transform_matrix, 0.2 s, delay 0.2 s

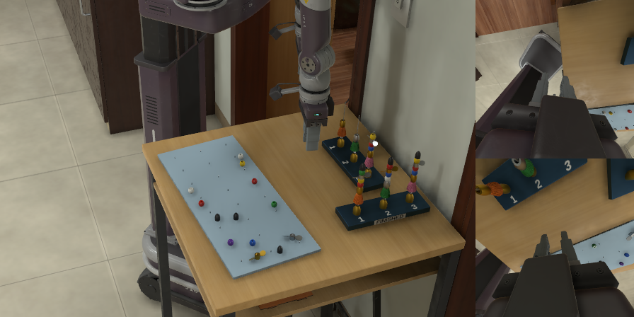R 392 -253 903, 1 0 -100, 56 -83 0, 26. L 256 23 907, -1 0 -100, 48 -88 -1, 26. Camera 889 -1619 1937, -36 71 -60, 89 46 1
right matrix: 0.828 0.560 0.005 0.392 0.560 -0.828 0.000 -0.253 0.004 0.003 -1.000 0.903; gripper: 0.026
left matrix: 0.879 0.477 -0.009 0.256 0.477 -0.879 0.005 0.023 -0.006 -0.009 -1.000 0.907; gripper: 0.026

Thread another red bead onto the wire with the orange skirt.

right matrix: 0.823 0.568 0.004 0.324 0.568 -0.823 0.001 -0.321 0.004 0.002 -1.000 0.888; gripper: 0.023
left matrix: 0.878 0.478 -0.009 0.256 0.478 -0.878 0.005 0.023 -0.005 -0.009 -1.000 0.907
